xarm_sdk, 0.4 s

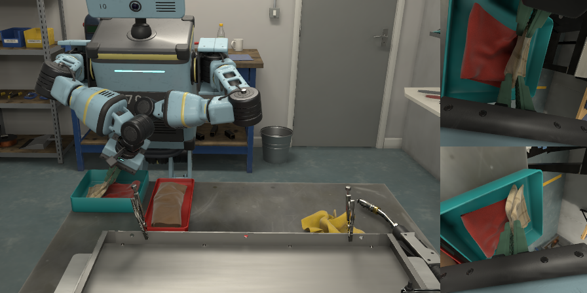R 456 -41 86, -24 -50 -83, 4 -86 50, 3. L 369 -44 85, 29 -48 -83, 1 -87 50, 8. Base. Camera 1648 325 659, -93 -3 -36, -4 100 1
right.set_servo_cartesian([456.4, -40.9, 85.9, 148.8, 13.0, -5.4])
right.set_gripper_position(27)
left.set_servo_cartesian([369.0, -43.7, 85.2, 148.9, -14.0, 9.2])
left.set_gripper_position(65)
base.move(0.0, 0.0, 0.0)

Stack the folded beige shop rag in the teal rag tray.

right.set_servo_cartesian([455.4, -5.2, 67.0, 145.6, 12.3, -6.2])
right.set_gripper_position(0)
left.set_servo_cartesian([369.0, -7.2, 66.4, 145.8, -13.4, 10.0])
left.set_gripper_position(40)
base.move(0.1, 0.0, 0.0)
